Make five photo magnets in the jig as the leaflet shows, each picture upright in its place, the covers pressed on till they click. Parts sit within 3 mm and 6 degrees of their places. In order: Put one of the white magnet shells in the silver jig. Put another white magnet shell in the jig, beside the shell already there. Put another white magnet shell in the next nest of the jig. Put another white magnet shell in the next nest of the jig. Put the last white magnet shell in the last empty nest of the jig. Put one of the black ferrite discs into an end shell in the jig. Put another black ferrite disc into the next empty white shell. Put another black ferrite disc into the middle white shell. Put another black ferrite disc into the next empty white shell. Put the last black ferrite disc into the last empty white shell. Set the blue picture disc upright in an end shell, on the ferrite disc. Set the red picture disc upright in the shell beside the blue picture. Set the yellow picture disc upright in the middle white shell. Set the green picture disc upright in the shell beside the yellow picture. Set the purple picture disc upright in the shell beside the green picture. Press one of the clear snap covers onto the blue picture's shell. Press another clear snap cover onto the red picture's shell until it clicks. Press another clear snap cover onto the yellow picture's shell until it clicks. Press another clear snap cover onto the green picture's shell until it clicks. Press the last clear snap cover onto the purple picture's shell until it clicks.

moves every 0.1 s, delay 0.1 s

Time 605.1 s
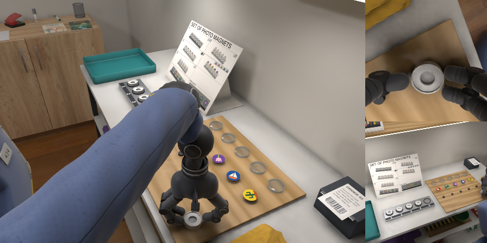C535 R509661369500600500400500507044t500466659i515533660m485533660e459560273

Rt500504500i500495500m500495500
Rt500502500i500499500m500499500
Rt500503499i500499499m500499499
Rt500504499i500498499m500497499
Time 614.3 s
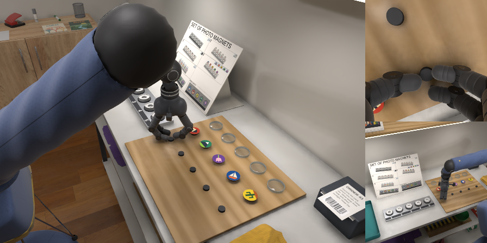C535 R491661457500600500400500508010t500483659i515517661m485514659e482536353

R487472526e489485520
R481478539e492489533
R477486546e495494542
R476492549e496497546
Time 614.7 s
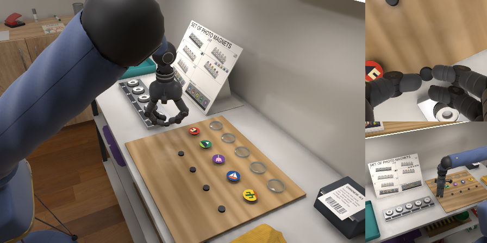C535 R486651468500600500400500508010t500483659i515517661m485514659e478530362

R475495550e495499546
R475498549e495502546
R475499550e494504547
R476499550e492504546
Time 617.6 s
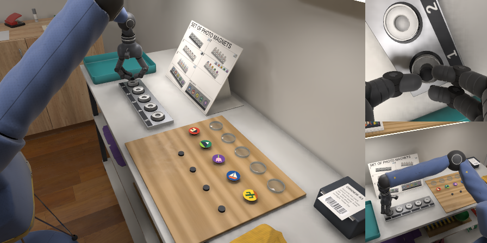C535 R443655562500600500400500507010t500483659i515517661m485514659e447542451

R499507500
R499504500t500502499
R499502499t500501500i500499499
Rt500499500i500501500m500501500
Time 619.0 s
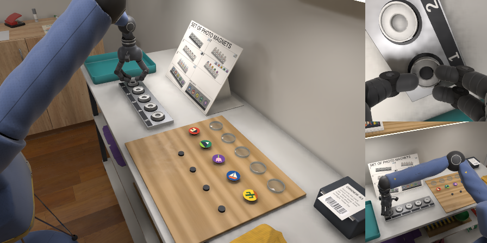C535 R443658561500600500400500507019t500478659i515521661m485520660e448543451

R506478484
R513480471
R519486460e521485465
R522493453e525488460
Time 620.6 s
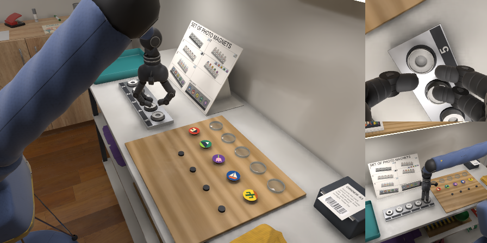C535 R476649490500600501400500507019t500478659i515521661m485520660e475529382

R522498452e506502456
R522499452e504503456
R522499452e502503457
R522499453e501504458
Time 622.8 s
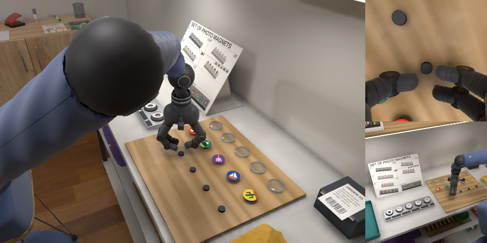C535 R501657438500600500400500508019t500478659i515521661m485520660e479536335

R499514500e517524497
R499513500e514520498
R499506500
R498501501
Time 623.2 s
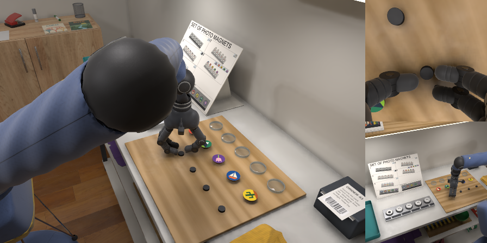C535 R501662438500600500400500508019t500478659i515521661m485520660e484543334

hold
hold
R499499500t500505500i500495500m500496501
Rt500506500i500494500
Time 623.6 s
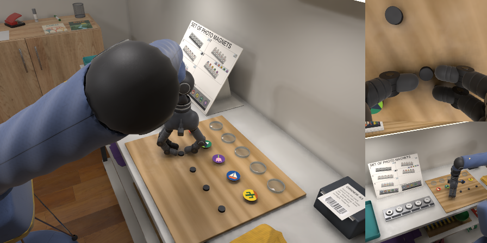C535 R500663438500600500400500508019t500479659i515521661m485520660e484543334

Rm500495500
Rt500500499i500499499m500499499
Rt500502498i500498498m500498499
Ri500497498m500499499
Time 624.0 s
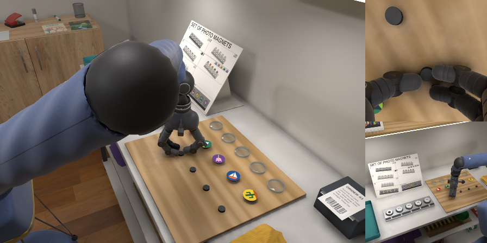C535 R500663438500600500400500508011t500482659i515517661m485515660e484543334

hold
hold
R499491501t500503499m500499500
R498482502
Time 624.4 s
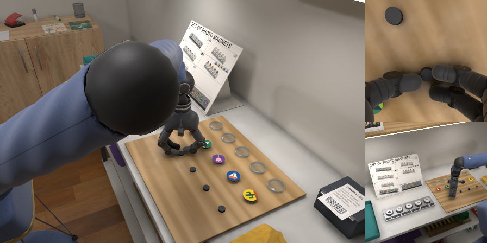C535 R500663438500600500400500508011t500483658i515517660m485515659e484543334

R494475511
R488473522
R483477534i500495498m500499500e495485530
R479485542e497487538
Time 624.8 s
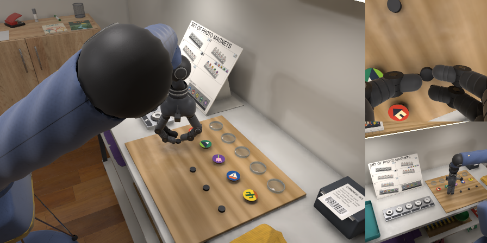C535 R497652445500600500400500508010t500483659i515517661m485514659e482539337

R478491546e500493542
R477495546e501496542
R477497545e501498542
R477498545e500500542
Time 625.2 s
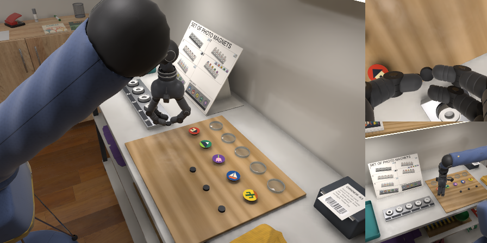C535 R488649465500600500400500508010t500483659i515517661m485513659e480534356

R477499546e499501543
R477499547e498501544
R477498546e497502543
R477499545e495503542
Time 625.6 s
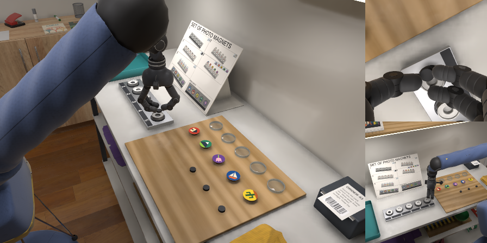C535 R479649486500600500400500508010t500483659i515517661m485513659e479532376

R478499546e493504543
R478499545e491504543
R477499546e489505544
R477499546e488505543
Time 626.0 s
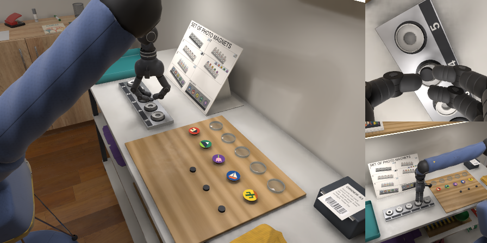C535 R469649506500600500400500508010t500483659i515517661m485513659e475533396

R477499545
R477499545
R477499545
R478500545e480507543
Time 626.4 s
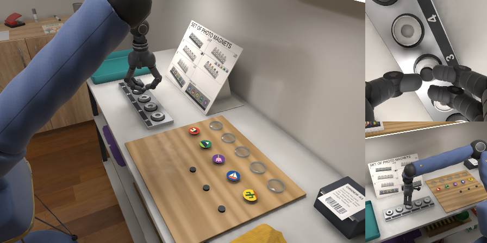C535 R460649526500600500400500508010t500483659i515517661m485513659e469535416

R480505541
R483509534501499500500
R489512521
R495512508
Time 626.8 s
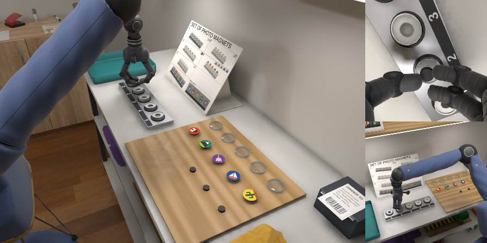C535 R452652543500600500400500507010t500483659i515517661m485513659e461539433

R499507501
hold
hold
hold
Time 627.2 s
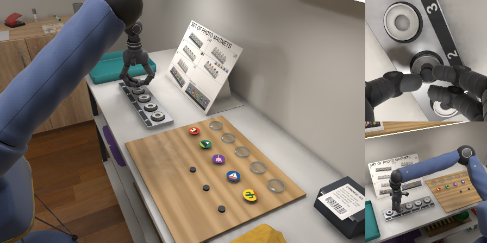C535 R452655544500600500400500507010t500483659i515517661m485513659e461541435

R499499500
hold
hold
R499499499
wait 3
R499504500
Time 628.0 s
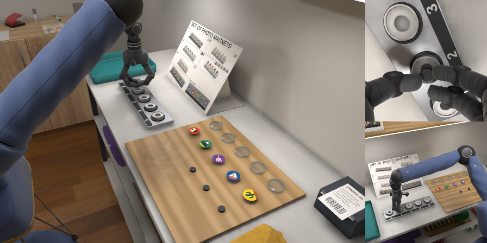C535 R452655544500600500400500507010t500483659i515517661m485513659e461541435

R499507500
R499507500
R499504500t500502499i500496498
R499502500t500501500i500499500
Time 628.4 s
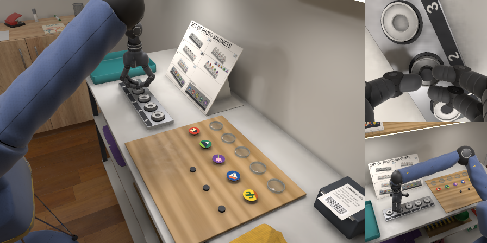C535 R452658544500600500400500507010t500483659i515517661m485513659e462542436

Rt500499500i500501500m500501500
Rt500498500i500502500m500503500
Rt500496500i500504500m500504500
Rt500496500i500503500m500506501
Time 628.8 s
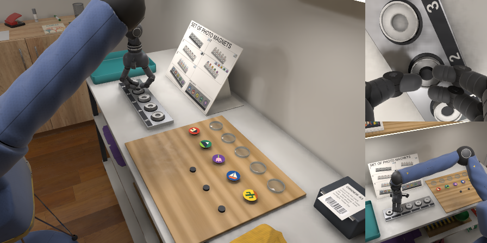C535 R452658544500600500400500507011t500482659i515518661m485514659e463543436

hold
Ri500500499
hold
hold
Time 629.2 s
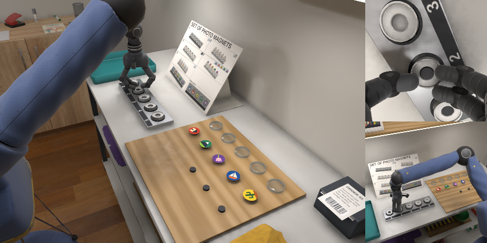C535 R452658544500600500400500507019t500479659i515520660m485520660e463543436

hold
R499490500
R500482497
R506479485e499486485
R513480470
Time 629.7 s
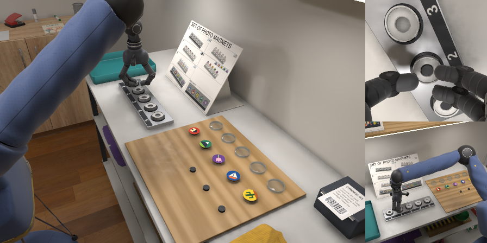C535 R452654543500600500400500507019t500478659i515520660m485520660e462541435

R519486459
R522494453
R522498452499500500500e520495458
R522499452e517495458
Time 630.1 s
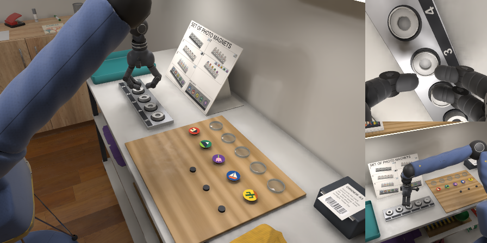C535 R461649524500600501400500507019t500478659i515520660m485520660e468536417

R522499452e516497457
R522499452e515498455
R522498453e513499456
R522499452e512500455
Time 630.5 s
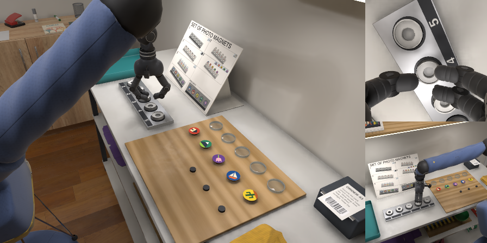C535 R471649502500600501400500507019t500478659i515520660m485520660e475533397

R522499452e510500455
R522499452e508501455
R522499452e507502455
R522499452499501500500e505503455
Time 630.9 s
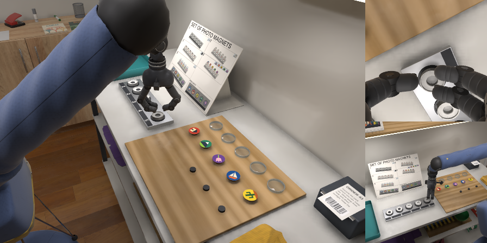C535 R481649481500600501400500507019t500478659i515520660m485520660e480533375

R522499451e504503454
R522499452e502504455
R522498453e500505456
R522499452e499506456
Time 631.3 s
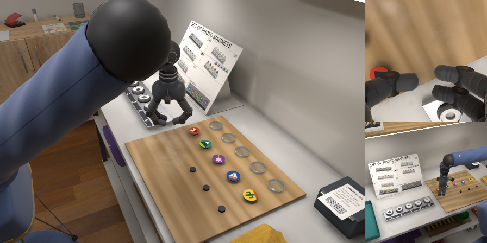C535 R491649458500600501400499507019t500478659i515520660m485520660e481534354

R522498452499500499500e497506457
R522499452e496508458
R522501452e496510459
R522502453e496511461
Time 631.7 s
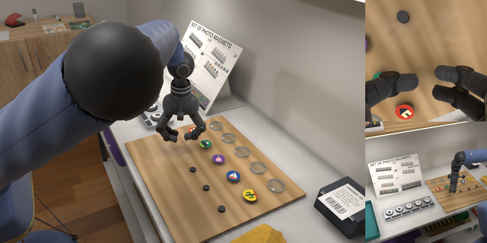C535 R501649437500600501400500507019t500478659i515520660m485520660e479537333

R519508459e498513466
R515514467e501514474
R509515481e503511486
R503513492
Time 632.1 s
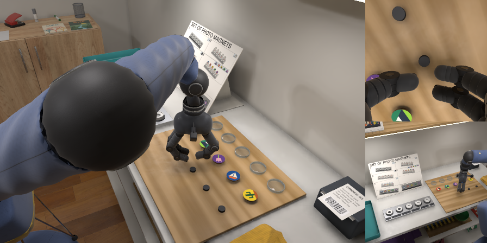C535 R509654420500600501400500507019t500478659i515520660m485520660e478543318

R499507499
hold
hold
R499499500
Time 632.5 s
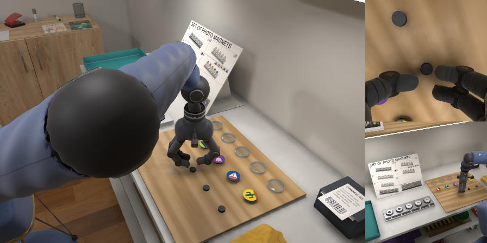C535 R510657419500600500400500507019t500478659i515520660m485520660e479544317

R499500500
R499506500
R499512501
R499512501
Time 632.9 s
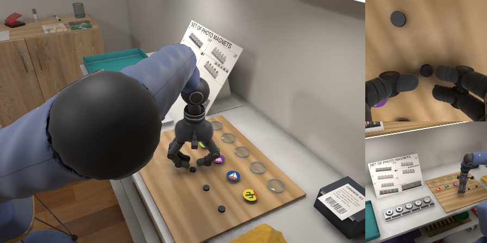C535 R510660419500600500400500507019t500478659i515520660m485520660e479545317

R499507501
R499502500
hold
hold
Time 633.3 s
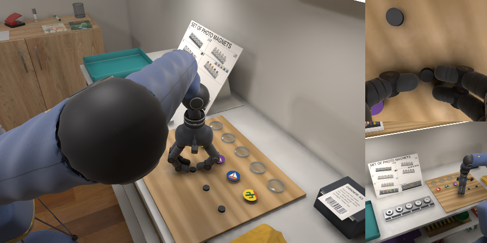C535 R510663419500600500400500507019t500478659i515520660m485520660e481547317

Rt500505500i500496500m500496500
Rt500506500i500495500m500495500
Ri500495500m500495500
Rt500500499i500499500m500499500
Rt500501498i500498499m500499499
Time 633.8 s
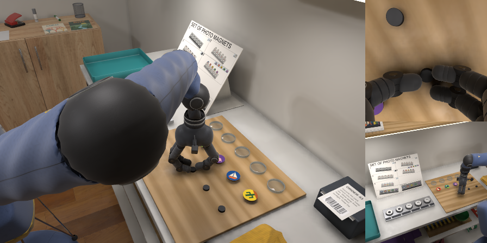C535 R510663419500600500400500507011t500483659i515517660m485516660e481547317

Rt500502498i500498498m500499499
Ri500497499m500498499
hold
Ri500497499
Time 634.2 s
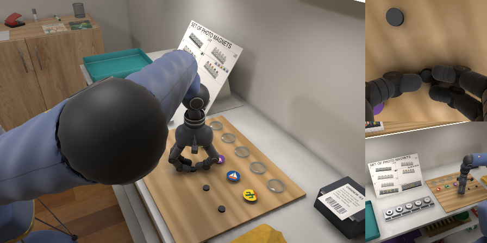C535 R510663419500600500400500507010t500483658i515517660m485514659e481547317

Rt500503499
hold
Ri500496498m500499500
hold
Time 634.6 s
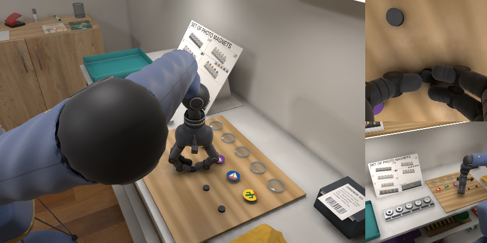C535 R510663419500600500400500507010t500483658i515517660m485514659e481547317

hold
R498498501
hold
hold
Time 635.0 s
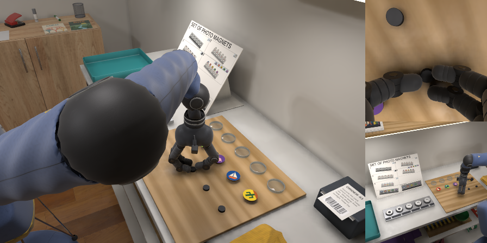C535 R510663419500600500400500507009t500483658i515517660m485513659e481547317

R499499501
hold
R499494501
R499486500
